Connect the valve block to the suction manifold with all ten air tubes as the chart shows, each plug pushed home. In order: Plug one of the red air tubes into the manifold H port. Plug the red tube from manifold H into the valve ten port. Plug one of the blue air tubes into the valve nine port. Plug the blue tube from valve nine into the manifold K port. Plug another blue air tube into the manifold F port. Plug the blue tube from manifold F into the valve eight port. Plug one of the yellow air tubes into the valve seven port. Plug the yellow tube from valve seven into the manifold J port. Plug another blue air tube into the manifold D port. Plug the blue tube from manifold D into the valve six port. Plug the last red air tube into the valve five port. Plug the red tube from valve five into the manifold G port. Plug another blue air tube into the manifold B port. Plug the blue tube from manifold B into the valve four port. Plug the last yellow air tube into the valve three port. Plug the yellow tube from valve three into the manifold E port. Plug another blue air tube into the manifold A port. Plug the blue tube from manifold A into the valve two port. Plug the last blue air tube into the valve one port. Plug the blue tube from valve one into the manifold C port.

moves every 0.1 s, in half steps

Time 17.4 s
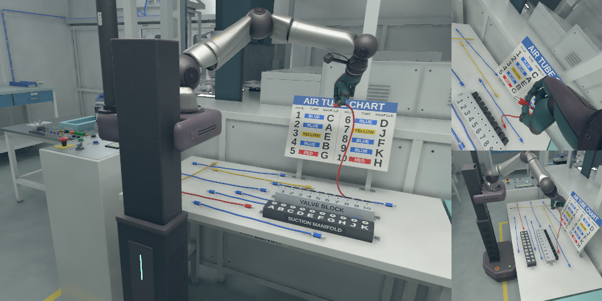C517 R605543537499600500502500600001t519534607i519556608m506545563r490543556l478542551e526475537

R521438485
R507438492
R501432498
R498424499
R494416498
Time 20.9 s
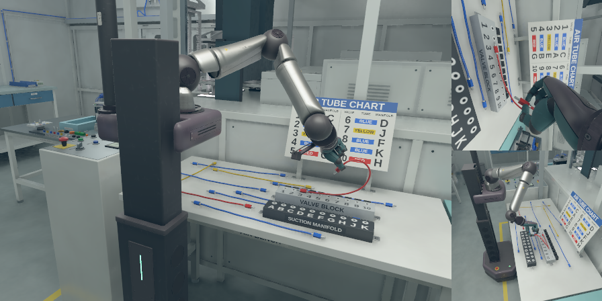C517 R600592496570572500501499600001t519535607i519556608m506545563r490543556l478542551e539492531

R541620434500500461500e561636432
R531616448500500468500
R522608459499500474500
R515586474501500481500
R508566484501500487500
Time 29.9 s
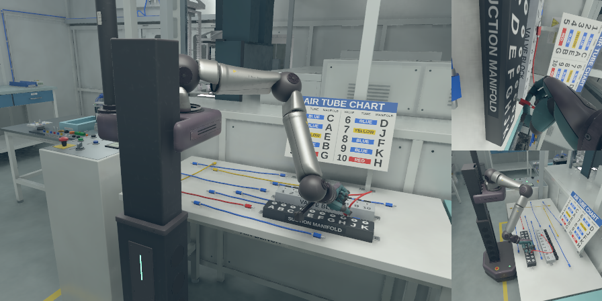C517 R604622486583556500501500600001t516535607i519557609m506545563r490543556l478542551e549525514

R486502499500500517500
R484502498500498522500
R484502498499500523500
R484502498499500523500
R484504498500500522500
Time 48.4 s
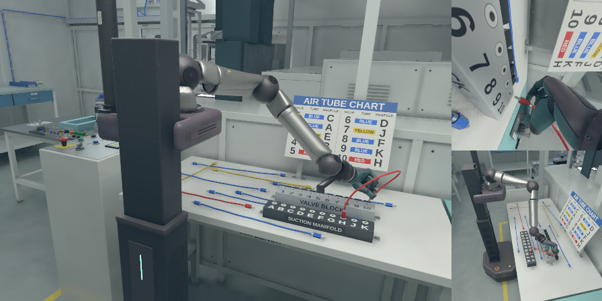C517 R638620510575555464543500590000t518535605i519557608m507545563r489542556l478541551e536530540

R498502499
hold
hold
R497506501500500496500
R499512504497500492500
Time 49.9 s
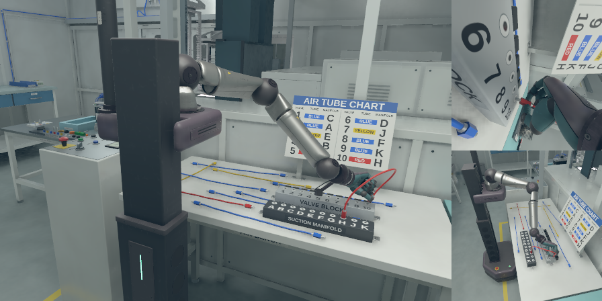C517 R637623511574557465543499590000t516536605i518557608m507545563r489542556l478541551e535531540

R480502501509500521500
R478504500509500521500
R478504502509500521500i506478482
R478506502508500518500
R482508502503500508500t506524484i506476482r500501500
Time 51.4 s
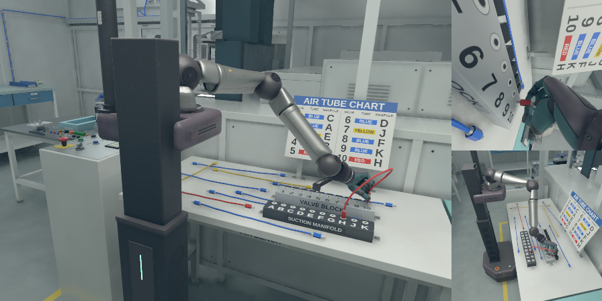C517 R634624513570565470543496590000t513536606i518557609m507545563r490543556l478541551e537527538

R490516494517500472500
R490514494516500476500
R491516495514500486500
R493518495
R493518497498500499500
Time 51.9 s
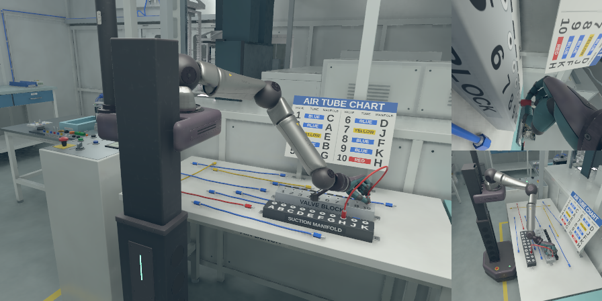C517 R634625512579557477541480589000t512536606i518557608m507545563r490543556l478541551e538534535

R492520499493500497500
R490520498491500490500
R488520497496500488500
R487518495505500487500
R488518493512500492500
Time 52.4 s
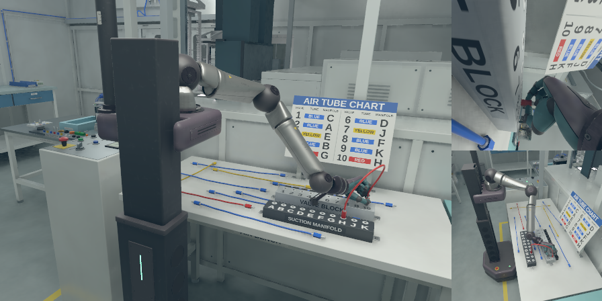C517 R634626512582551476539479589000t512537605i518557608m507545563r490543556l478541551e537538535

R490518492514500501500
R492520493508500507500
R493520495498500510500
R493520497491500507500
hold
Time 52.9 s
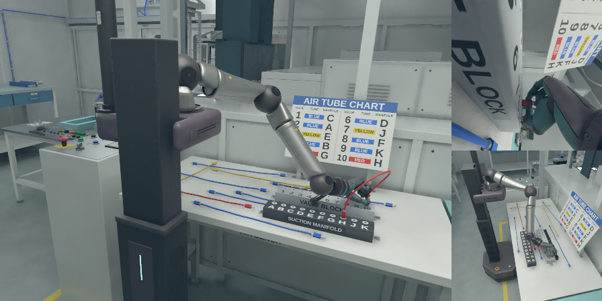C517 R634627512582553478540476588000t511537605i518557608m507545563r490543556l478541551e537538534

hold
hold
R496504499500500500500
R493506497499500502500
R491504496
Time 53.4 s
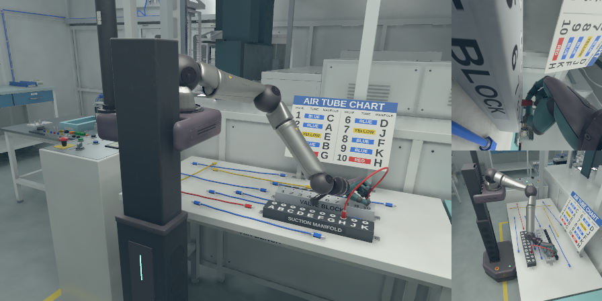C517 R634627512581554477540477589000t511537605i518557608m507545563r490543556l478541551e537537534

R491500496
hold
R493500497
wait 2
R493502497t508520487i505478484m500500501l500500501
R493504497t507510495i502490492m500499505r500499502l501499503
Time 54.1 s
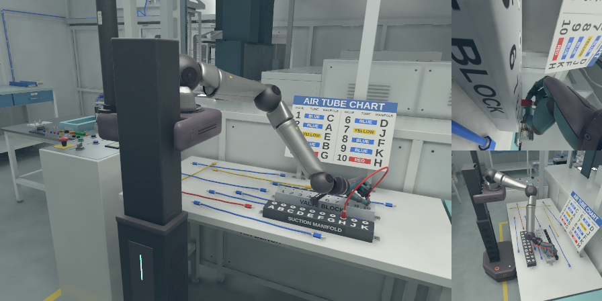C517 R634627512581554477540478589000t512537605i518557608m507545563r490543556l478541551e537537535

Rt506495500i500505498m500498508r500499505l501498507
Rt505490502i499511499m500500506r500498505l501499504
Rt505489502i499511500m500500504r500499505l500499502
R494498500m499500505r500499504l500500502
R494496500t501496500i499502500r500499504
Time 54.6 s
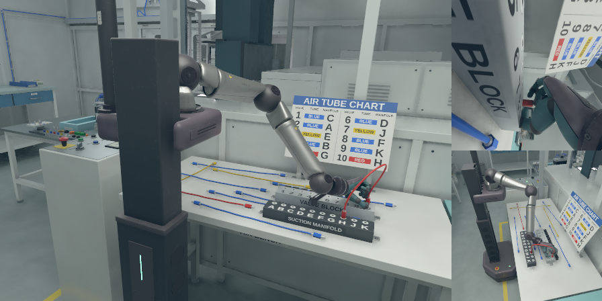C517 R633627512581554477540478589015t516526607i517569608m506543573r490541564l478539557e537537535

R489494502i500499500r500499505
R479486505r500499505l500500502
R469476509502500501500r500500502
R456464515505502504500t500501500r500500499
R447456520509502510500l501500500
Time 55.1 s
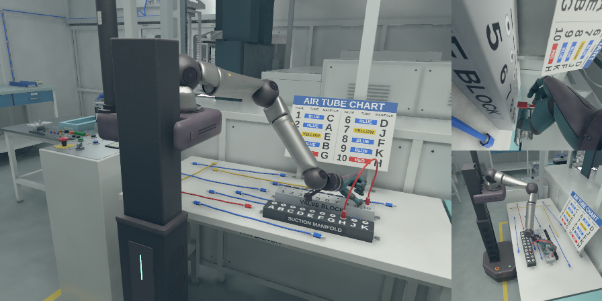C517 R627623514580555478541477588015t517525607i517568608m506543574r490540568l478539559e535533539

R438446527514500514500r500500498
R430438531517500517500
R427436532519500518500
R432438531517500517500
R446452524513500516500
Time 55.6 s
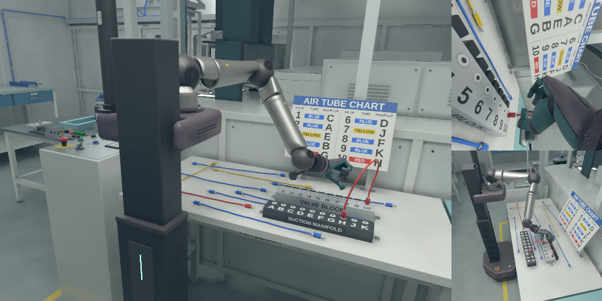C517 R613611521573567485544472585014t517526607i517568608m506543574r490540566l479539559e531516547

R461466517510500513500
R479482509
hold
hold
hold
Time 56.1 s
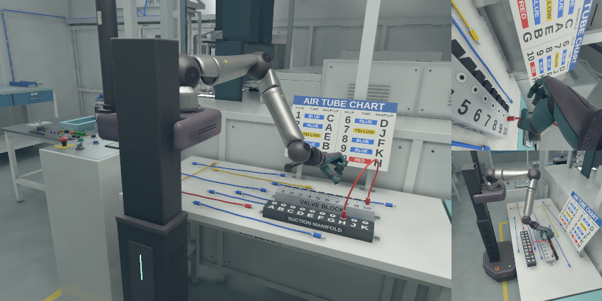C517 R609608523570571487545471584014t517526607i517568608m506543574r490540566l479539559e530510548

B497500504
B489502516
B477504534
B465505550
R494494495 B456505561
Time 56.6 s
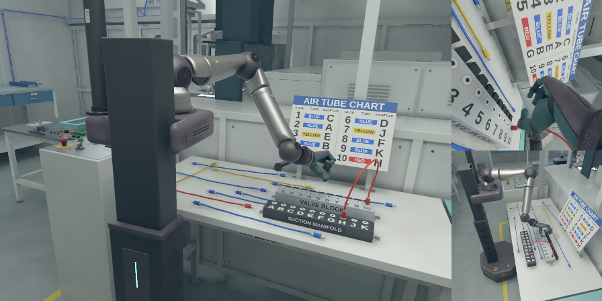C517 R597608530571571495536471589014t517526607i517568608m506543574r490540566l479539559e519510547

B452506567
B452506568
B456505563
B463504553
B474503538
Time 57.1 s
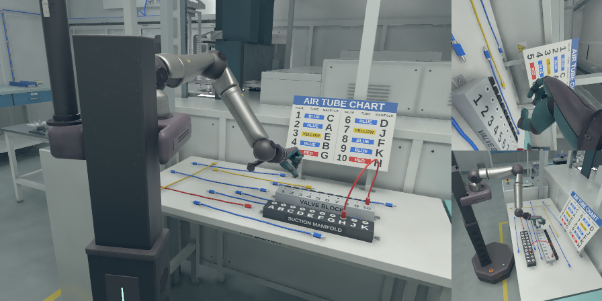C517 R571608538570570510515471594014t517526607i517568608m506543574r490540566l479539559e489509538

B487502520
hold
hold
hold
hold
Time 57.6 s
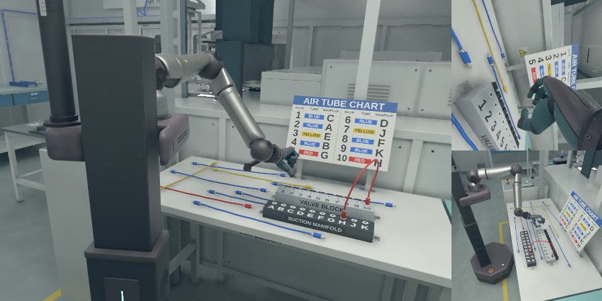C517 R568608540570571512513471595014t517526607i517568608m506543574r490540566l479539559e485510536

hold
R499498499
R495500509
R488502529503502503500
R474504560506506505500e460494518
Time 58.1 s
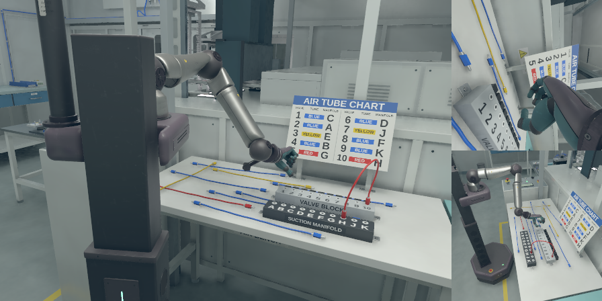C517 R567608542569571512514470594014t517526607i517568608m506543574r490540566l479539559e484509536

R458506593508510509500e436492527
R430510625509512514500e413488532
R401516648513514519500e400482532
R364524663513514528500e383482530
R328530671514516536500e368480525
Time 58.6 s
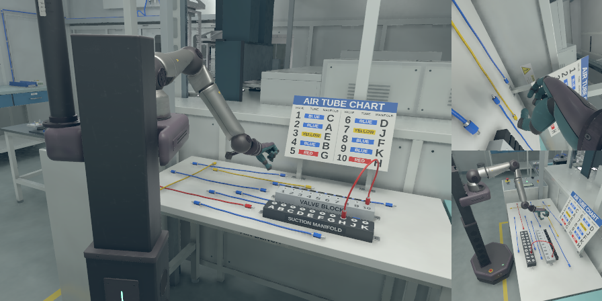C517 R552612567562578512526466591014t517526607i517568608m506543574r490540566l479539559e467507542

R287536669511516545500e357478517
R250542656507514552500e355478508
R222544633502510558500e358480497
R205542607498508560500e365478487
R204536578494504558500e374480479
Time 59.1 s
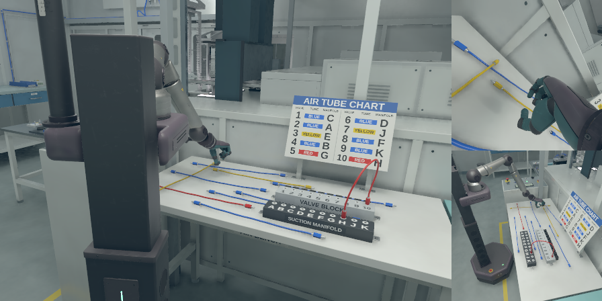C517 R491622602526596510547478585014t517526607i517568608m506543574r490540566l479539559e436502544

R220528551491502556500e392484477
R255518529490500550500e412484476
R304512511491498540500e435490480
R365506501492498527500e459492485
R426502499495498514500e480498493
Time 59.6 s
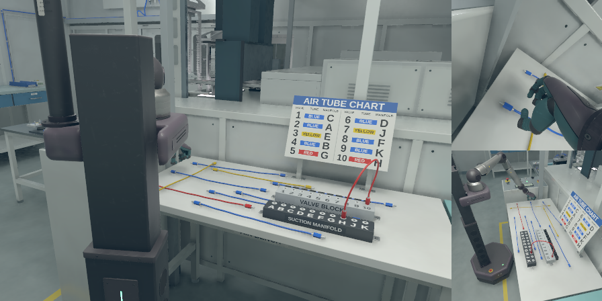C517 R445626606496600504551499586014t517526607i517568608m506543574r490540566l479539559e417499539

R472500499e493498496
hold
hold
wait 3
R504498498
R506498500
